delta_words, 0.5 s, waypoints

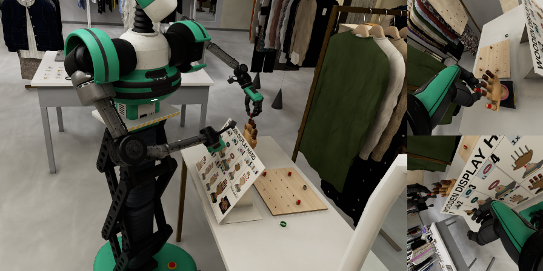R 117 689 1272, -16 8 98, 56 83 3, 28, tips 15 25 124, 21 69 125, 4 68 125, -12 69 122, -28 71 109. L 306 675 1492, 3 100 -3, -75 4 67, 7, tips 15 -35 124, 24 -55 125, 6 -58 125, -10 -43 56, -22 -42 51. Base. Camera 937, 5 48 88, 100 -10 0

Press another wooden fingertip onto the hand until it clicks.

R right 1 tipaway 0 open 1t500500500m500500500r500500500l500500500 L right 0 tipaway 0 open 2t500501500i500499500m500499500r500500500l500500500 B500500500
